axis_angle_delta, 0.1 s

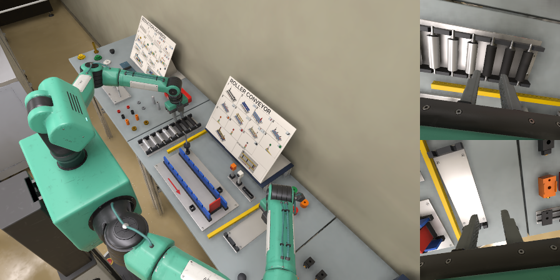R 517 -378 179, -1 -1 -100, -8 -100 1, 36. L 582 359 103, 0 0 -100, 100 -2 0, 31. Base. Camera 79 -618 1217, 37 52 -77, 80 -60 -1

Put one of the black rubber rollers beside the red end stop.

right position: 0.0 0.0 0.0
left position: -0.2 0.2 -3.2; rotation: -0.03 -0.79 0.61 0.4
base: 0.0 0.0 0.0
